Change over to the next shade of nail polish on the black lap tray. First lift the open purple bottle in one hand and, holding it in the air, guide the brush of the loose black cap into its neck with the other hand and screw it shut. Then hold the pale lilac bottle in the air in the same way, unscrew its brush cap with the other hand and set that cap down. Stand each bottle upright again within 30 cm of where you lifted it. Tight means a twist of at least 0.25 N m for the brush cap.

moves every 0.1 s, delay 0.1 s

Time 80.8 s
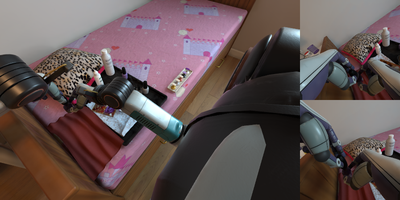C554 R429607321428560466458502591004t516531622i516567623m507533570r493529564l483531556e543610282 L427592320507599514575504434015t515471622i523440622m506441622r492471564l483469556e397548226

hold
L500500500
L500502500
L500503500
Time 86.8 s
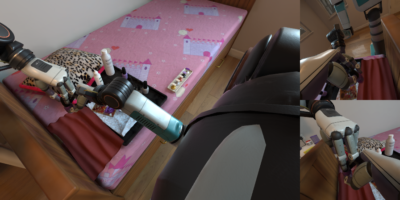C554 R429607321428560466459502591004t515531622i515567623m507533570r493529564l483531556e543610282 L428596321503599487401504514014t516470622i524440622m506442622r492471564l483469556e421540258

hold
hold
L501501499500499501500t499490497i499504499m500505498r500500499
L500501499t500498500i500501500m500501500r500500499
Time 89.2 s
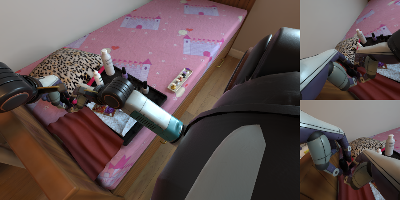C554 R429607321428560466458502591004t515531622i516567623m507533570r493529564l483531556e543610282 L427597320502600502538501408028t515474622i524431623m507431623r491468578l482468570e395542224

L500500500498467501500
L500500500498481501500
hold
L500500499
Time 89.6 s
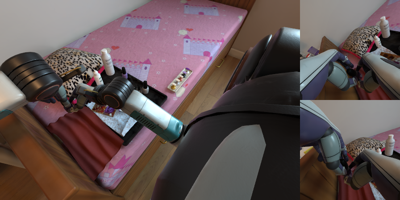C554 R429606321428560466458502591004t515531622i516567623m507533570r493529564l483531556e543610282 L428597320500600501575501434028t515474622i524431623m507431623r491468578l482467570e400545233

hold
Lt500497500m500503500
L500499500500501500500t500494500i500504500m500506500
Li500507500
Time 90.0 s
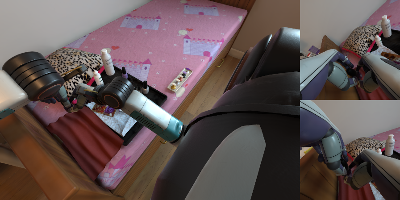C554 R429606321428560466458502591004t515531622i516567623m507533570r493529564l483531556e543610282 L428597320500600501575501434027t515473622i524431623m507431623r491468578l482467570e401545234

L500500500500502500500t500495500i500503500m500506500
Lt500500499i500504500m500501500
L500500499500502500500t500495498i500501500m499503499
L500500499500506500500t501488496i499505499m499506497r501501496l501501498
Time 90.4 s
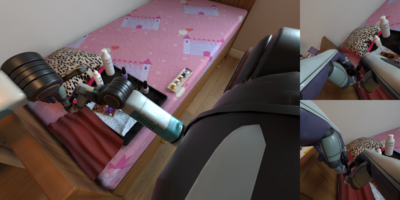C554 R429607321428560466458502591004t515531622i516567623m507533570r493529564l483531556e543610282 L427597320500600501574501432019t515470623i524436623m507436624r491468578l482467570e400545233

L500500499500520500500t502481493i499508498m499509496l502501496
L500500500500532500500i499509498m500509496r500501496e487491479
L500499499500536500500t501482494r500501496l502500496
Rt502522491 L500499499500538500500t500483494r500501496l501501496
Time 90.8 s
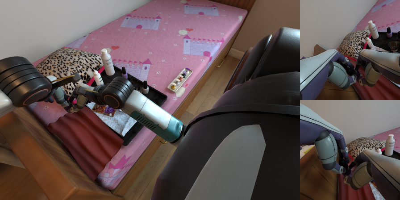C554 R429607321428560466458502591004t515531622i516567623m507533570r493529564l483531556e543610282 L427598320500600501552501415016t516468621i524437623m506437623r492469575l483469567e397543228

L500500500500538500500r500501496l501501496
L500500500500537500500m500510496r500501496l501501496
L500499500500536500500r500501496l501500496
L500499500500536499500
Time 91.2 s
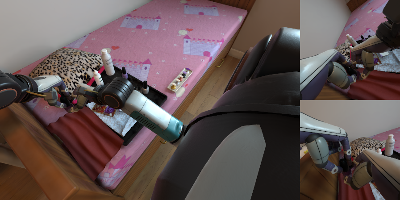C554 R429607321428560466458502591004t515531622i516567623m507533570r493529564l483531556e543610282 L428598320499600500497500400016t516467622i524437623m506437623r492470571l484470562e393539221

L500499500500535499500r500501496l500500498
L500500500501534500500
L500500500500535500500t499484494r500500496l500500498
L500500500500537500500
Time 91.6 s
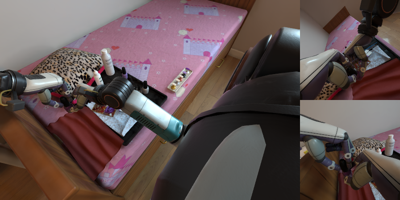C554 R429606321428560466458502591004t515531622i516567623m507533570r493529564l483531556e543610282 L427598320500600501447500415016t516467622i524437623m507437623r492472568l483470558e394539222

L501500500500538500500
L501500500500538500500r500500497e517503530
L501499500500538500500
L501499500500538501500
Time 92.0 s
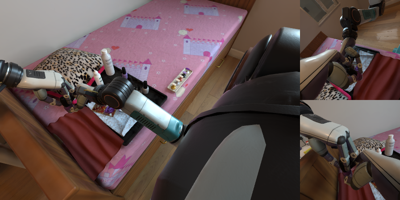C554 R429607321428560466459502591004t514531622i516567623m507533570r493529564l483531556e543610282 L427598320500600500410501457016t516468622i524437623m507437623r492471565l483469556e400544233

R500500500499500500500 L501500500500538501500
L501500500499536501500
L501499500499523501500
hold
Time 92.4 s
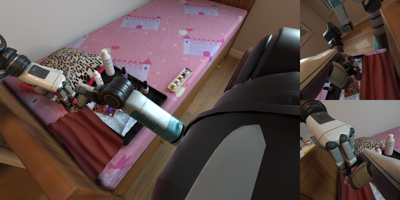C554 R429607321428560465459503591004t514531622i516567623m507533570r493529564l483531556e543610282 L427598320501600501401501513016t515468622i524437623m507437623r492472565l483469556e411543248

hold
hold
Lt500487495i498507498m499508497
L501500500500499500500t500495498i499503499m500503499r500500499
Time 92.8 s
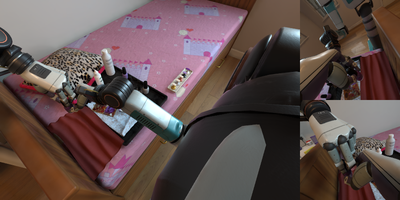C554 R429607321428560465459503591004t514531622i516567623m507533570r493529564l483531556e543610282 L427598320500600500402500519016t515468622i524437623m507437623r492472565l483469556e413542250

Lt500501500i500499500m500499500r500500499
L500499500500496500500r499500500
L500499500500483500500i500499500m500499500r499500500e485501483
L500500499500469500500t500501500i500499500m500499500r500500499
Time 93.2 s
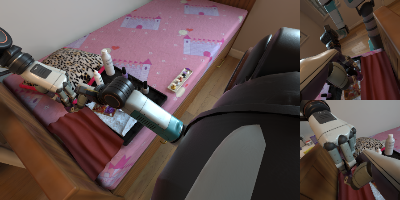C554 R429607321427560465459503591004t514531622i516567623m507533570r493529564l483531556e543610282 L427598320500600500401500516019t515470622i524436623m507435623r492472565l483469556e412543250

R499499498 L499500498500463500500t500502500i500497500m500497500r500500499e472502463
R500499499 L499499499500462500500t501504500i500495500m500496500
L500499500501462500500i500496500
L501500500501463500500t500502500i500498500r500500503l500500502
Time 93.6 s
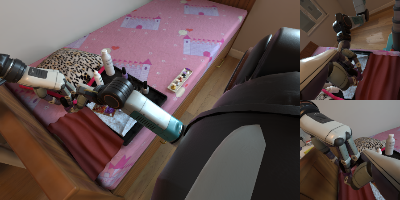C554 R429607321427559465459503591004t514531622i516567623m507533570r493529564l483531556e543610282 L427598321499600500406499465024t515472622i524433623m507433623r492472565l483469556e401543236

L500499499501463500500r500499506l500500505e484489474
L500499500501463500500l499499510
L501499500501463499500
L502499499500464499500r500499503l500499504e495496489
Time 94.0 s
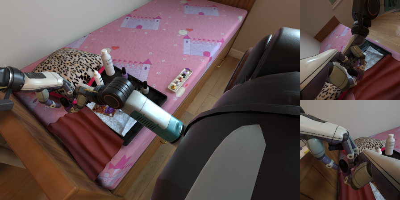C554 R429607321428560465458503591004t514531622i516567623m507533570r493529564l483531556e543610282 L427598321499600500440499420028t515474622i524431623m507431623r492471570l483469561e394539224

Rt504523491 L501499499500464500500r500499503l500499502e499514492
L500500500500462500500r499499503l500499502
L500499501500462500500r499499503
L501498501501462500500r499499503l500499502
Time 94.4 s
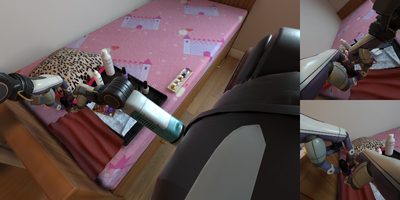C554 R429607321428560465459503591004t514531622i516567623m507533570r493529564l483531556e543610282 L428598320499600499492499400028t515474622i524431623m507431623r492470574l482468566e394541221

L502499499501462501500r500499503l500499502
R500499500 L500500500500462501500
L499500501499462500500l500500503
L499499501499464500500
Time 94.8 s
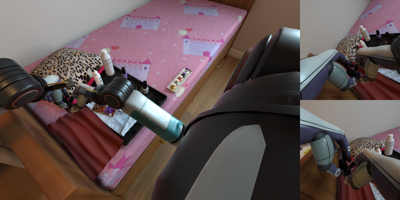C554 R429606321428560465459503591004t514531622i516567623m507533570r493529564l483531556e543610282 L428597321500600500548501412028t515474622i524431623m507431623r491469578l482467568e397546227

L499500500500477501500
hold
R500500499 L500500499499498500500
L502500499
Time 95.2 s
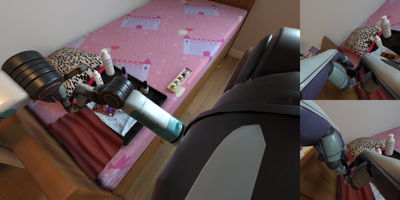C554 R429606321428560465458503591004t514531622i516567623m507533570r493529564l483531556e543610282 L427597321499600501575501434028t515474622i524431623m507431623r491468578l482468570e402549233

hold
R501499500
hold
L500500500500501500500t500497500i500503500m499504500
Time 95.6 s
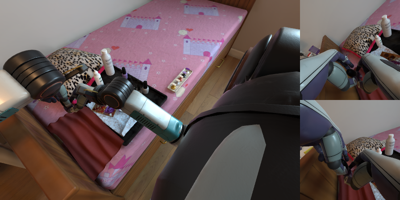C554 R429607321428560465459503591004t514531622i516567623m507533570r493529564l483531556e543610282 L428597321500600500575500434028t515474622i524431623m507431623r491468578l482468570e402549234

Lt500495500i500505500m499506500
L500499499500501500500
L500499499500502500500t500496500i500505500m500505500
L500499500500502500500t500498499i499501500m500502499
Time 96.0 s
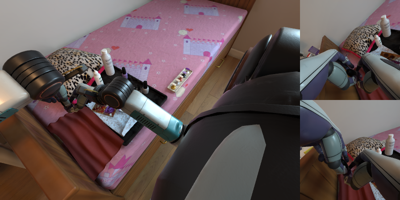C554 R429607321428560465459503591004t514531622i516567623m507533570r493529564l483531556e543610282 L428597321500600500574500433020t515470622i524435623m506435623r491468578l482468570e402549233

Lt500492497i499503499m500506497r500501497l501500499
L500500500500508500500t501485494i499506498m500508496r500501496l501501496e495494495
L500500500500524500500t501483494i499508498m500510496l502501496
L500499499500534500500r500501496l502501496
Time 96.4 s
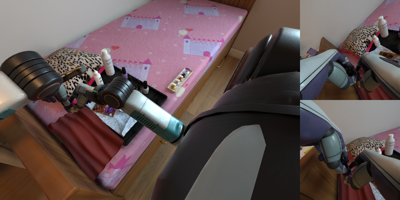C554 R429607321428560465459503591004t515531622i516567623m507533570r493529564l483531556e543610282 L428597321499600500570500428017t516469621i523438623m506437623r491469577l482468569e400548232

L500499498500537500500r500501496l502500496
L500499499500538500500r500501496l501501496e488489479
L500500499500538499500r500501496l501501496
L499499499500538499500r500501496l500501496
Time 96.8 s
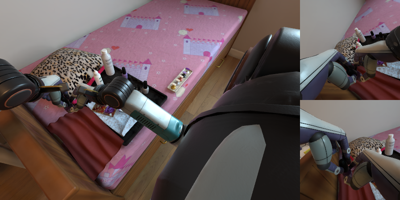C554 R429606321428560465459503591004t515531622i516567623m507533570r493529564l483531556e543610282 L428597320499600499522500402016t516468621i524438623m506437623r492470572l484469563e395544223

L499499499500537499500
L499499500500536499500r500501496l500500498
L500500500501536499500r500501496l500499498
L500500500501537500500
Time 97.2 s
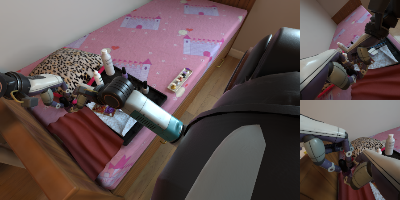C554 R429606321428560465459503591004t515531622i516567623m507533570r493529564l483531556e543610282 L427597320499600499466499406016t516468621i524438623m506437623r492471569l483470559e393541221

L500500500500537500500r500500496
L500499500500538500500
L500500500500538500500
L500500500500538500500
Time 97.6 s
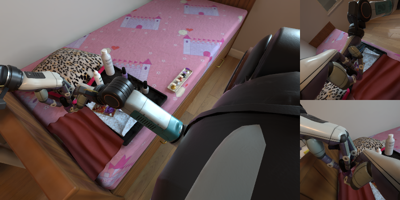C554 R429606321428560465459503591004t515531622i516567623m507533570r493529564l483531556e543610282 L427597320500600500421500439016t516468621i524438623m506437623r492472565l483469557e397545228

L500500500500538500500e521495536
L500500500500538500500
L500499500500538501500
L500499501499534501500
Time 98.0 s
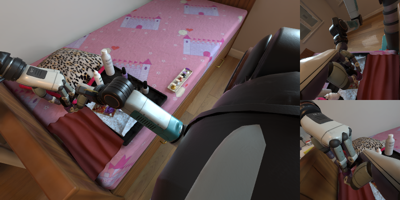C554 R429607321428560465459503591004t515531622i516567623m507533570r493529564l483531556e543610282 L427598320501600501400501492016t516468621i524438623m506437623r492472565l483469557e406545242

L500499500499519501500
Lt497485495r500499498l501500500
L499500499500501501500t496487495i499506498m500507497
Lt496485495i499507498m500508497
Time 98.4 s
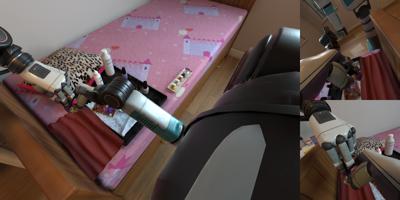C554 R429607321427560465459503591004t516530622i516567623m507533570r493529564l483531556e543610282 L427598320501600500403501523015t518468621i524438623m506438623r492472565l483469557e414543251

hold
Lt497490497i499505499m500505498
L501499500500499501500t499498499i500501500m500501499r500500499
Lt500501500i500499500m500499500r500501500
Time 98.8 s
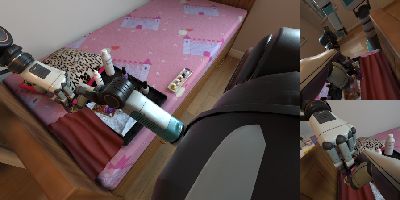C554 R429607321427560465459503591004t516530622i515567623m507533570r493529564l483531556e543610282 L427598320501600500403501523015t518468621i524437622m506437623r492471564l483469556e414543252

L500500499500499500500r499500500
L499500499500494500500t500501500i500499500m500499500r499500500
L500500500500480500500i500499500m500499500r500499500
L501500500500468500500t500503500i500497500m500497500r500500499e474505468
